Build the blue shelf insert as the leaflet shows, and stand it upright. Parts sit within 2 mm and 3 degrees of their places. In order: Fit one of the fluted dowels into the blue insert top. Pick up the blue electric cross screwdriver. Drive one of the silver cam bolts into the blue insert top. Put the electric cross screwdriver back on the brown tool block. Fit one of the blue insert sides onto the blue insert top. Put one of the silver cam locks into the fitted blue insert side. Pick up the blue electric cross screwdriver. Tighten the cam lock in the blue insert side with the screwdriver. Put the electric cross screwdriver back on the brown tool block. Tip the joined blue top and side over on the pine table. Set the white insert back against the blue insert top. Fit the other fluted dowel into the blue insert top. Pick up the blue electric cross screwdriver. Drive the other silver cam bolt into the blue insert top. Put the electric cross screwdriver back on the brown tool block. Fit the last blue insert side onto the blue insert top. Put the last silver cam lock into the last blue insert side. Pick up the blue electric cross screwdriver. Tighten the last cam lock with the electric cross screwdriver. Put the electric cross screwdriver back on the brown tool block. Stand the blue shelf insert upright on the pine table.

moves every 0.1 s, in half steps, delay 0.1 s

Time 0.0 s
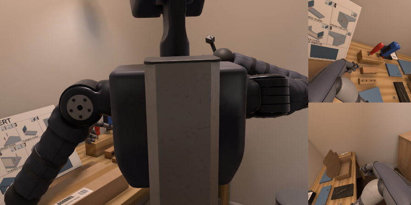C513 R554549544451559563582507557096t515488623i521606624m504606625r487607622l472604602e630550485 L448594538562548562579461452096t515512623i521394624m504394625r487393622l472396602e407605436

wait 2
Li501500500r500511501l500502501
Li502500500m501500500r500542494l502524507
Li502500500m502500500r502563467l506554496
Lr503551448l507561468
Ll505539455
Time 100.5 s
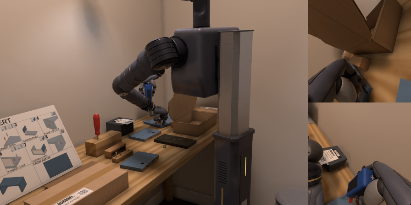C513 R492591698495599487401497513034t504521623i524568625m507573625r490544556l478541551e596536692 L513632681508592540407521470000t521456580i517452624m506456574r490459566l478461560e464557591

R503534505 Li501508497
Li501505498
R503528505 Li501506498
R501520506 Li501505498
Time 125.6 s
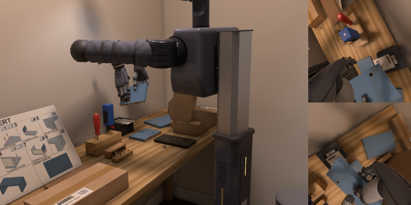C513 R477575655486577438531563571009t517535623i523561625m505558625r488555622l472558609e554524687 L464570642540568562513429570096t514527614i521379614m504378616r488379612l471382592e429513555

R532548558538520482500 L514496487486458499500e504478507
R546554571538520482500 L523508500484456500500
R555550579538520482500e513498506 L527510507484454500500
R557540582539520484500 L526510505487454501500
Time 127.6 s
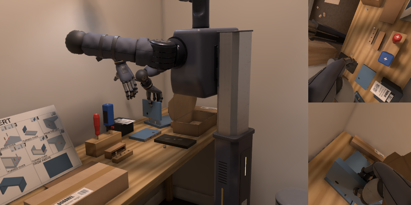C513 R499606690500600501565499576010t516535624i524561625m505558625r487556622l472558609e555529687 L460568626485582555448446566096t514527614i521379614m504378616r488378612l471382592e428505546

R501510497
R500510500
R500508500
R500510500r501493497
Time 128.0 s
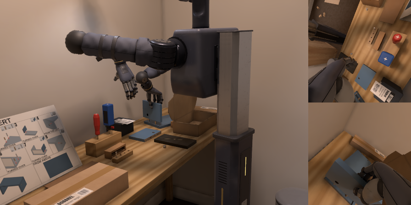C513 R499608690501600503565498576010t516535624i524560625m505558625r487556622l472558609e554530686 L460568626485582555448446566096t514527614i521379614m504378616r488378612l471382592e428505547

R500512500
R500514500
R499518503
R499520503
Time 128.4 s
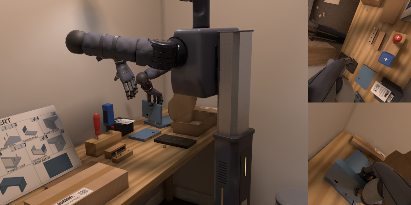C513 R499609690500600503565497576010t515534624i524560624m505558625r487557622l472558609e554531686 L460567625485582555448446566096t514527614i521379614m504378616r488378612l471382592e428505547

R499524503
R499528503t506538480i496482493m500489495r501494497
R499532503
R499536503
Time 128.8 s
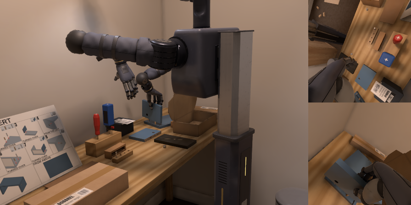C513 R499609690500600504565497576010t515534624i523559624m505558625r487556622l472558609e554531686 L461567625484582555448446566096t514527614i521379614m504378616r488378612l471382592e428505547

R502540503
R502544503
R502548503i500481492r501495498
R499504505497500499500 L496504509
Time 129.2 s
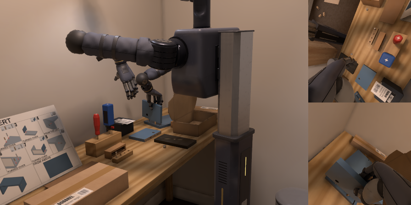C513 R499610690500600504565497576009t515535623i520560624m504558624r488557621l472558609e553532685 L461567624484582555448445566096t514527614i521379614m504378616r488378612l471382592e428505547

hold
hold
hold
hold
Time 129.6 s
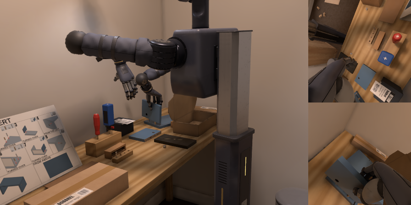C513 R499610690500600503564498576009t517535623i523560625m504558625r488557621l472558609e554532686 L460568626485582555448446566096t514527614i521379614m504378616r488378612l471382592e428505547

hold
R502492499497500499500
R502486499496502498500
R502484503489508493500
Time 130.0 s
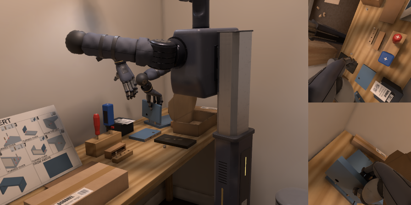C513 R499610690500600502564498576010t517535623i523560625m504558625r488557621l472558609e554532686 L460568626485582555448446566096t514527614i521379614m504378616r488378612l471382592e428505547

R502486503481512491500
R501494502484510493500
R500504500493504495500
hold
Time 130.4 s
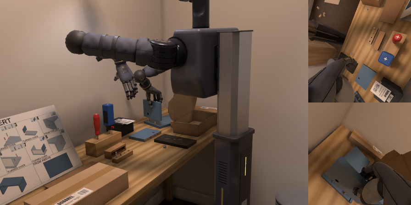C513 R500607690505600492569502572009t517535623i523560625m504558625r488556621l472558609e553532686 L460568626485582555448446566096t514527614i521379614m504378616r488378612l471382592e428505547

R502500499500500500500
hold
Rt502537480m500488494
hold
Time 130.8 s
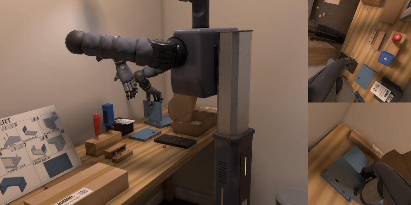C513 R500608690506599491570502572009t517535623i523560625m504558625r488556621l472558609e553532685 L460568626485582555448446566096t514527614i521379614m504378616r488378612l471382592e428505547

hold
hold
R500498500
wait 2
R498498501504500502500
R498498501505500504500
hold
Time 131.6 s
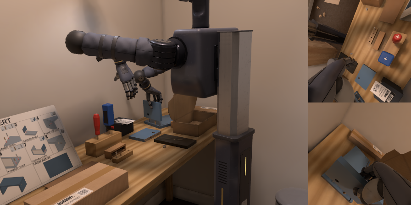C513 R499608690505600492570502572009t517535623i523560625m503558625r488556621l472558609e553532685 L460568626485582555448446566096t514527614i521379614m504378616r488378612l471382592e428505547

R499498498501500502500
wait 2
R500500500
R500502500
R500506500503500501500
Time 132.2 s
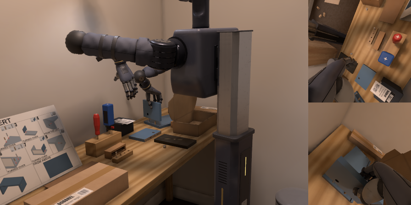C513 R499608690504600493570502572009t517535623i523560625m503558625r488556621l472558609e553532685 L460568626485582555448446566096t514527614i521379614m504378616r488378612l471382592e428505547

R500508500
R500508500
R500508500
R500510500
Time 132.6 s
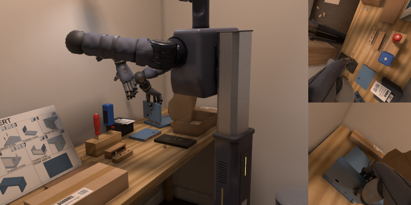C513 R499610690504600494570502572009t517535623i523560625m503558625r488556621l472558609e553533685 L460568626485582555448446566096t514527614i521379614m504378616r488378612l471382592e428505547

R500510500
R500508500t501537481i497480491m502488494
R500508500
R502510499
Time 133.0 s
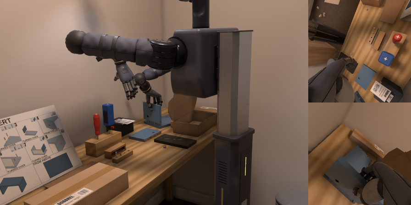C513 R499612690504600494570502572009t517535623i522560625m503558625r488556621l472558609e553534685 L460568626485582555448446566096t514527614i521379614m504378616r488378612l471382592e428505547

hold
R502508499
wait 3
R502510499
R502514499
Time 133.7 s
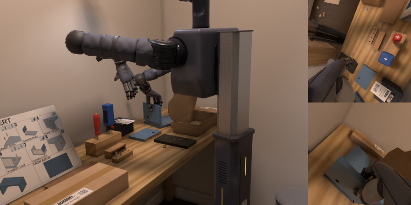C513 R499612690504600494570501572009t517535623i521560625m505558625r488556621l472558609e553535685 L460568625485582555448446566096t514527614i521379614m504378616r488378612l471382592e428505547

R502518499
R502520499e494502497
R502524499e493506495
R502526499
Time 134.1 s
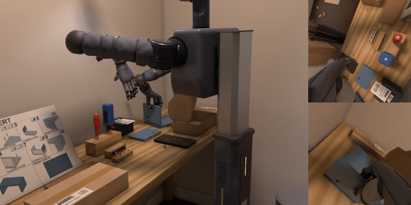C513 R499614690504600495570501572009t516535623i521560625m505558625r488556621l472558609e552535684 L460568625485582555448446566096t514527614i521379614m504378616r488378612l471382592e428505547

R502528499
R502530499t504537480i499481492m500489495
R502532499
R502534499
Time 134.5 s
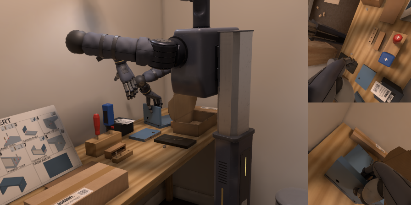C513 R499615690503600495570501572009t516535623i521560624m505558624r488556621l472558609e552535684 L460567625484582555448446566096t514527614i521379614m504378616r488378612l471382592e428504547

R502536499
R502538499
hold
hold
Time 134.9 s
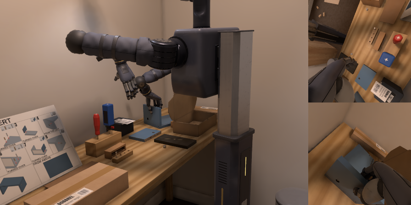C513 R499616690503600495570501572009t517535623i521560625m504558624r488556621l472558609e551536683 L461567625484582555448446566096t514527614i521379614m504378616r488378612l471382592e428504547

R502536499
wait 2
Lt501499501i500502502m500501501r500501501
Lt502495504i501507505m501505503r499518504l500506505
Lt501490507i502510508m501510507r500563494l503539515
Lt497487507i503509506m502513508r502575469l506571498
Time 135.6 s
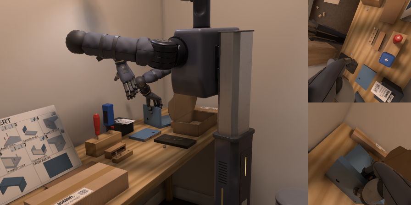C513 R499616690503600495570501572009t517535623i521560625m504559624r488557621l472558609e551536683 L461567625484582555448446566096t515525615i521381616m504380617r488383614l471383593e428505547

Lt501490505i502510505m501511506r503555452l507568466
Lr502521465l506538457
Lt502498501r501504482l502509472
Lr500501494
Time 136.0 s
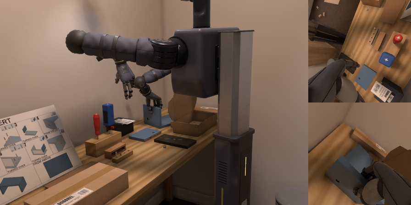C513 R499616690503600495570501572009t517535623i521560625m504559624r488557621l472558609e551536683 L461567625484582555448446566096t515513623i524393624m506393625r490459573l479461571e428505547

Lr500500495
Lr500500498l500500498
hold
Ll501500498
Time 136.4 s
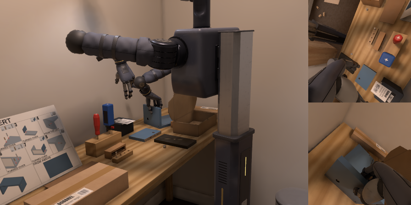C513 R499616690503600495570501572009t517535623i521560625m504559624r488557621l472558609e551536683 L461567625484582555448446566096t515512623i524394624m506394625r490460567l479462562e428504547

hold
R502524499496500500500 L512520500496498498500t500488501i500512501m500508500l500499498
R500502500493500504500 L542554485490492492500t500483501i500516501m500513500
R498480501491500508500 L567580475487488486500t500485501i500514501m500513500
R496460500489502513500 L576586467486486485500t499487500i500513500m500512500
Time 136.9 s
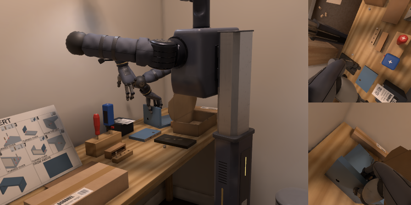C513 R499616690502600493569503572009t517535623i521561625m504559625r488557621l472558609e553536684 L465573623485584552445449566084t516502624i524405625m506401625r490460566l479461560e428507548

R495442499487502517500e536462523 L579586461485486486500t500486500i500513500m500512500
R495438496484500521500 L580586458484488484500t500487500i500512500m500512500
R496440498484500521500 L579586461484488484500t500489500i500512500m500512500
R497444502484500521500 L577586465483486482500t500491500i500505500m500512500e512556532
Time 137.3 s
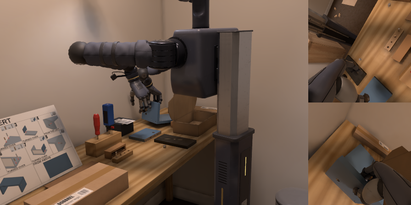C513 R497606690491598484568518571009t517535623i521561625m504559625r488556621l472558609e560530689 L481592615490591541434463565051t515485624i524421625m506417625r490460566l479461559e428517553

R495446503483498522500 L578588466479484484500t500498500i500505500m500507500
R496446500481498523500 L577586465473480486500t500498500i500503500m500505500
R496446498481498523500 L578586464467478487500i499502500m500501500
R495446499483498522500 L578584464457474490500t501487497i499507498m500506498r500500498l500500499
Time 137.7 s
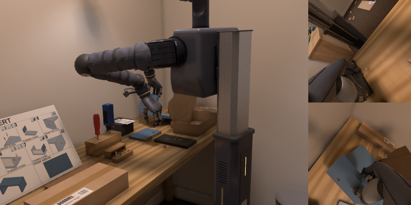C513 R496594690475593472563537568009t518536623i521561625m504559625r488556621l472558609e570526692 L498611607497597524423482561036t515479624i524429625m506428625r490460566l479461559e432530561

R493450500481498523500 L563568470461478493500t500498500i500501500m500501500r500500499l501500500
R493454500480498521500 L532534484479488496500t501490498i500506499m500505499r500500498l501500499
R495458499480496521500 Lt499505501i500497501m501499501r500500501l500500501
R495460499481496523500
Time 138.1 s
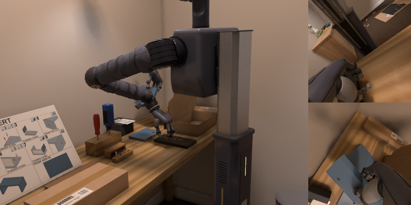C513 R494584689462583459555556562009t518536623i521561625m504559625r488556621l472558609e578524694 L511624600500600499414500551025t516472623i524433625m506431624r490460565l479461559e439543569

R494464501481496523500 L499500498
R492466502481496523500
R495474503483498519500
Rt501536481i499479491m500488495 L500500500
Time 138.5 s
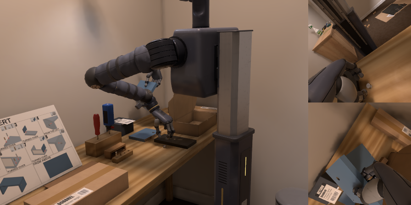C513 R492575689450569448542572555009t518536623i521561625m504559625r488556621l472558609e585525694 L511624600500600500414500551031t515476624i523430625m507431625r490460566l478461560e439543569

hold
hold
hold
hold
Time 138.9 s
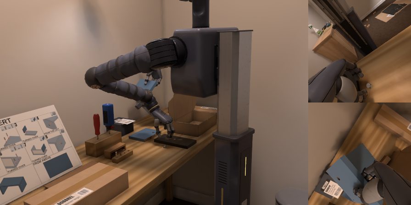C513 R491574689448565445539576552009t517536623i519562625m503559625r488556621l472558609e587525694 L511624600500600500414500551031t515476624i523430625m507431625r490460566l478461560e439543569

R501496497
hold
R501498497
R501498497m502487494
hold
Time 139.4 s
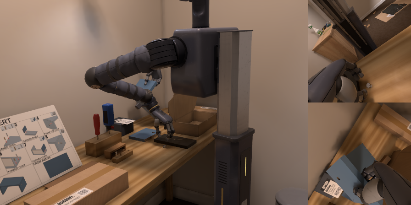C513 R491574689448565445539576552009t517536623i519561625m503559625r488556621l472558609e587525694 L511624600500600500414500551031t515476624i523430625m507431625r490460566l478461560e439543569

L502502499
L503520498
L505542497
L502548496
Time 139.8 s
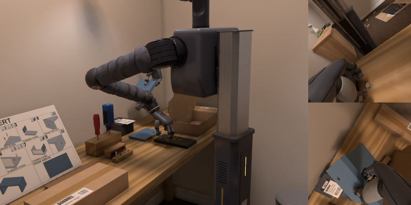C513 R491574689448565445539576552009t517536623i519561625m505559625r488556621l472558609e587525694 L511627600500600499414501551031t515476624i523430625m507431625r490460566l478461560e439544569

L501542497
L502532499
L502522499
hold
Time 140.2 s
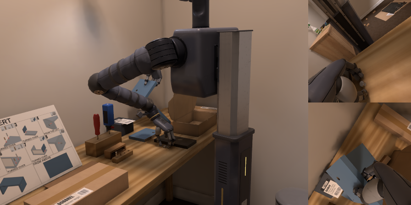C513 R491574689448565445539576552009t517536623i519561625m505559625r488556621l472558609e587525694 L512636600500600499414501551031t515476624i523430625m507431625r490460566l478461560e442550569

L499504498
Rt501536481r500497499
hold
Lt500497500i501503500m500503500
L499500498t500495500i500505500m500505500
L499496498
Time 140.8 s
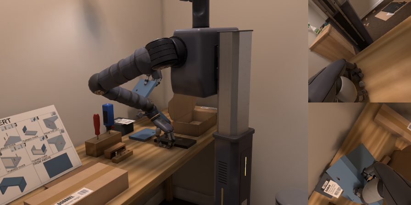C513 R491574688448565445539576552009t517536623i519561625m505559625r488556621l472558609e587525694 L512636600500600500414500551030t515476624i524431625m507432625r490460566l478461560e442550569

L500496500t500496500i500505500m500505500
Lt500497500i500505500m500505500
Lt500497500i500505500m500505500
Lt500497500i500505500m500505500
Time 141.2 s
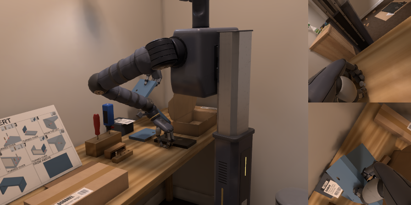C513 R491574688448565445540576552009t517536623i519561625m505559625r488556621l472558609e587526694 L512636600500600500414500551017t515471624i524438625m507438625r490460566l478461560e442550569

Lt500497500i500505500m500505500
Lt500496500i500505500m500505500
Lt500496500i500505500m500505500
Lt500501500i500506500m500505500
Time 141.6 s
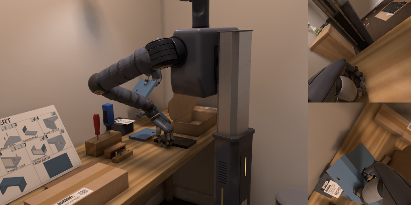C513 R491574689448565445539576552009t517536623i519561625m505559625r488556621l472558609e587525694 L512635600500600500414500551009t515468624i524444626m507444625r490460566l478461560e442550569

Rm500486493 Lt500495499i499503499m499502499r500500499l501500499
Lt501488496i498504497m499504497r500500497l501500497
Lt502480494i498505497m499506496
Lt502482494i499507497r500500497l501500497
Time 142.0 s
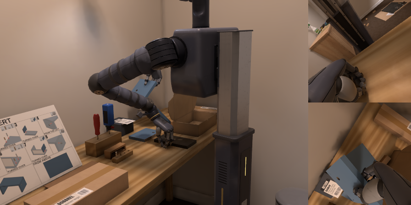C513 R491574689448565445539576552009t517536623i519561625m505559625r488556621l472558609e587525694 L512635600500600500414500551006t515467624i523445625m506446625r490460564l479461558e442550569

Li499509497m499508497r500500497l501500498
Lm499508496r500500497l500500498
Lr500500497l500500498
R502494499498498501500 L499496498t502486495i497510496r500500497l500500498
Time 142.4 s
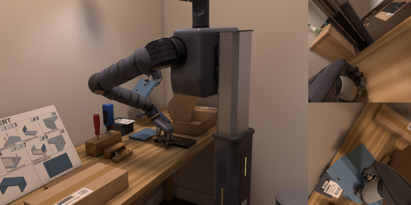C513 R491574689448565445539576552009t517536623i519561625m505559625r488556621l472558609e587525694 L512635600500600500414500551003t515464623i525445626m505447625r490460561l479461555e442550569

R498472497494496506500 L496466498
R494448494490494511500e505486501 L488432495500494500500i497511496m500505498r500499498l500499498
R490436483490492511500e499478503 L462414487501480502500e456436456
R486436471493490508500t500534482 L434412478499466503500
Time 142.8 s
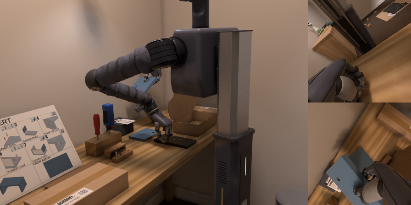C513 R490567688447560440534580550009t517537623i519563625m505559625r488556621l472558609e587524694 L510626599500600500412500548003t515464623i525445626m505447624r490460558l479460553e439546568

R480440461496492505500t499533482i501476490m500484492r500496499 L412418473498458501500r500499498l500499499
R478448458498492501500 L404426470498452501500
R478450455498492501500 L403428469498450501500
R480452454499492503500 L406426469498450501500i496511495r499498499l500499499
